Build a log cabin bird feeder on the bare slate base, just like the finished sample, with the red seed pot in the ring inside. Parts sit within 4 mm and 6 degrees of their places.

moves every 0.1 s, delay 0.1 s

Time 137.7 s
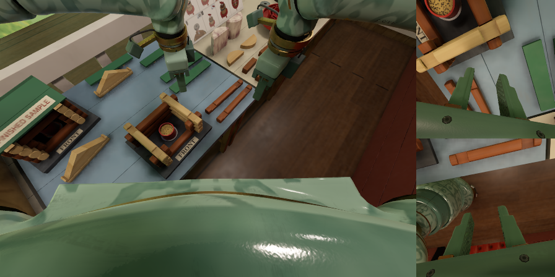C567 R542580319499600501564500577036e611532298 L485591335499600500471500596033e419524309

R527506499 L539519513501480499500
R512502499 L539521512501481499500
L538522512501481499500
R500500500 L538523513501481500500
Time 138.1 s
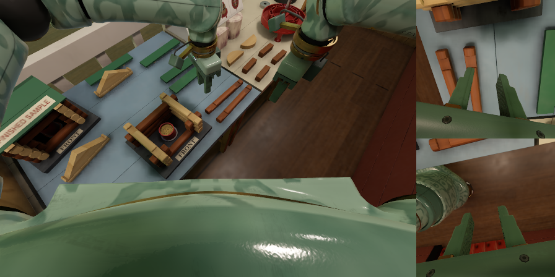C567 R549582319500600500564500577036e616533293 L501599340500600500445500583033e437529313

L536523512501482500500
L530522509501485499500
L520516506501490499500
L508507503
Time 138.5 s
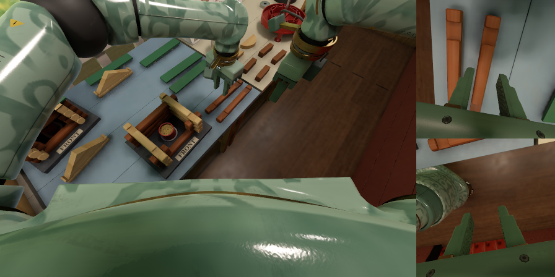C567 R549582319500600500564500577036e616534293 L514608344499600500428500569033e452535312

hold
hold
hold
L499512501500500499500
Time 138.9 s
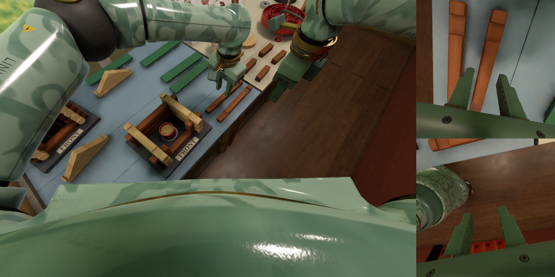C567 R549582319500600500564500577036e616534293 L514609345500600501428500569033e453535312

L498524501
L498529500
L500524500500499500500
L500517499
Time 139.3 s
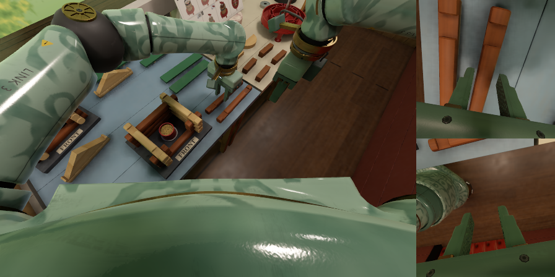C567 R549582319500600500564500577036e616534293 L514619345500600500427500569033e454543311

L500509499
hold
hold
hold
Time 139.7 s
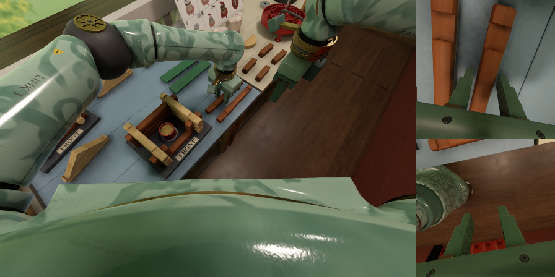C567 R549582319500600500564500577036e616534293 L514622345500600500427500568033e454544311

L500499500500500500467
hold
hold
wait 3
L497487498
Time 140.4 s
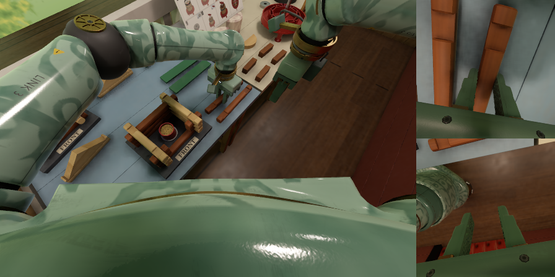C567 R549582319500600500564500577036e616534293 L514622345500600500427500568023e454544311

L493472496e487477504
L486461492
L480456488
L477455487499499500500
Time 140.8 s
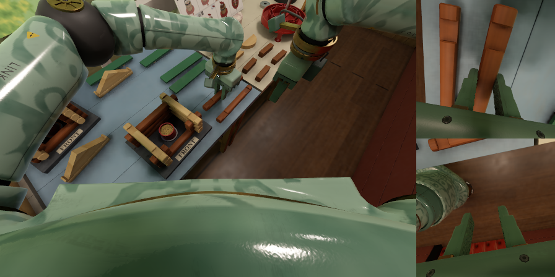C567 R549582319500600500564500577036e616534293 L510610343501600501427500568023e445533313

L475456486
L472460483499499501500
L467466481
L461477478499499501500
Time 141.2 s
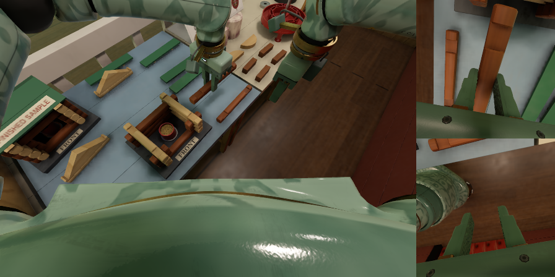C567 R549582319500600500564500577036e616534293 L497591336501600501426500567023e431520311

L456489475499498501500
L454496473
L454499473499498500500
L454501474
